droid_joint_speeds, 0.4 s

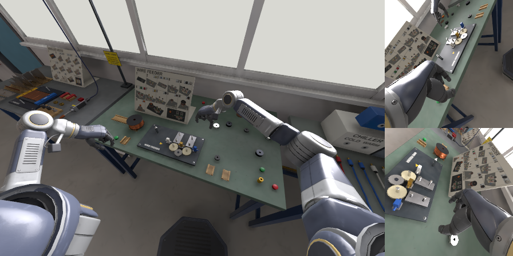R joints 18 72 -77 58 85 -58 -29, 610 -8 109, 0 0 -100, 47 88 0, 47, tips 15 5 124, 15 90 126, 6 44 75, -10 41 66, -22 39 59. L joints 88 57 -62 83 86 -95 -64, 402 439 132, 0 0 -100, -62 78 0, 11, tips 14 -28 124, 15 -66 125, 6 -43 74, -10 -40 66, -21 -40 59. Torso joints 631. Base. Head 6 49. Camera 112 9 639, 65 6 -75, 10 -100 0

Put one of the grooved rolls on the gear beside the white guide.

[-0.01, 0.00, 0.10, -0.56, -0.01, 0.13, -0.07, 0.67, 0.000, 0.016, 0.000, 0.000, -0.023, 0.000, 0.000, 0.000, 0.000, 0.000, 0.000, 0.000, 0.000, 0.000, 0.000, 0.00, 0.00, 0.00, 0.00, 0.00, 0.00, 0.00, 0.88, 0.000, 0.000, 0.000, 0.000, 0.000, 0.000, 0.000, 0.000, 0.000, 0.000, 0.000, 0.000, 0.000, 0.000, 0.000, -0.001, 0.000, 0.000, 0.000, 0.00, 0.00]
